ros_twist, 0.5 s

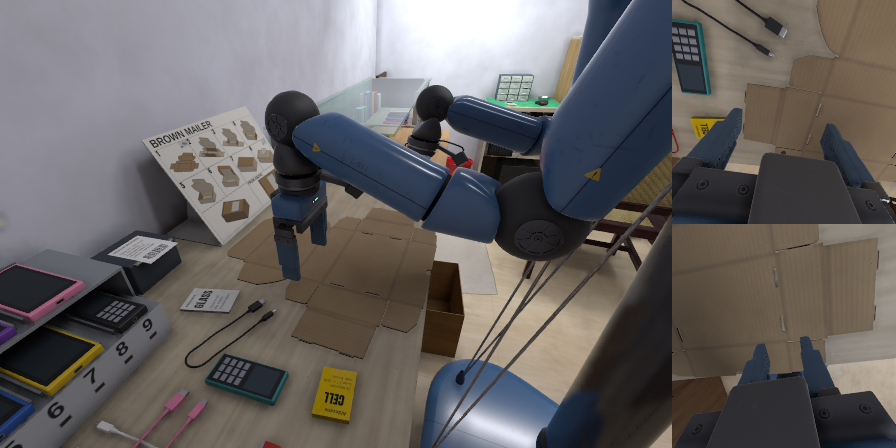R 374 -119 924, 17 12 -98, 4 -99 -11, 38. L 487 185 950, 0 0 -100, 0 -100 0, 94. Base. Camera 266 567 1266, 34 -79 -51, -93 -37 -3

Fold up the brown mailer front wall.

right_twist: {linear: {x: -0.105, y: 0.028, z: -0.036}, angular: {x: 0.21, y: -0.30, z: 0.07}}
right_gripper: {position: 0.000}
left_twist: {linear: {x: -0.065, y: -0.130, z: -0.059}, angular: {x: 0.00, y: 0.00, z: 0.00}}
left_gripper: {position: 0.094}
cmd_vel: {linear: {x: 0.000, y: 0.000}, angular: {z: 0.000}}
